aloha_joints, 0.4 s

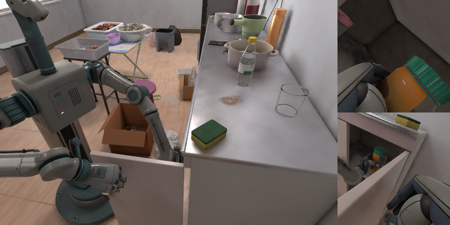R joints 117 62 62 106 -54 -47 22, 551 -133 731, -13 31 -94, 87 50 5, 5, tips 15 38 122, 21 58 122, 4 57 123, -13 59 120, -28 60 108. L joints 83 5 28 48 -3 83 29, 782 222 605, 100 -9 2, -9 -100 -2, 93, tips 15 20 117, 21 -113 113, 3 -115 117, -12 -114 114, -29 -111 91. Torso joints 525. Camera 940 -356 1317, -46 65 -60, 83 56 -3
[1.450, 0.090, 0.490, 0.842, -0.049, 1.445, 0.506, 1.00, 0.015, 0.020, 0.117, 0.021, -0.113, 0.113, 0.003, -0.115, 0.117, -0.012, -0.114, 0.114, -0.029, -0.111, 0.091, 2.044, 1.085, 1.078, 1.853, -0.940, -0.827, 0.390, 0.05, 0.015, 0.038, 0.122, 0.021, 0.058, 0.122, 0.004, 0.057, 0.123, -0.013, 0.059, 0.120, -0.028, 0.060, 0.108, 0.525]

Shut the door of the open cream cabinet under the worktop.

[1.600, 0.137, 0.406, 1.193, -0.112, 1.659, 0.540, 1.00, 0.015, 0.020, 0.117, 0.021, -0.113, 0.113, 0.004, -0.115, 0.117, -0.012, -0.113, 0.114, -0.029, -0.110, 0.092, 2.044, 1.085, 1.078, 1.853, -0.940, -0.827, 0.390, 0.06, 0.015, 0.038, 0.122, 0.021, 0.058, 0.122, 0.004, 0.058, 0.122, -0.013, 0.059, 0.120, -0.028, 0.060, 0.108, 0.525]
